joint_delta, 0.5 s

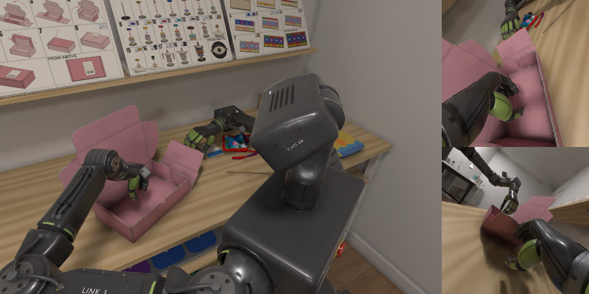R joints 57 50 -50 56 143 -85 -90, 529 -274 817, 7 65 -76, 8 76 65, 51, tips 15 14 124, 21 79 125, 4 80 126, -13 79 122, -27 82 109. L joints 84 34 -78 97 89 -62 -4, 497 28 849, 0 0 -100, -40 91 0, 32, tips 15 -23 124, 21 -70 125, 4 -70 125, -13 -71 121, -27 -73 109. Torso joints 263. Base. Camera -79 387 1466, 49 -66 -57, -79 -61 2

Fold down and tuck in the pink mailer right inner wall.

R494499501511499512501501t500500500i500500500r500500500l500500500 L438475439508373586603501t500500500m500500500r500499500l500500500 B500500500
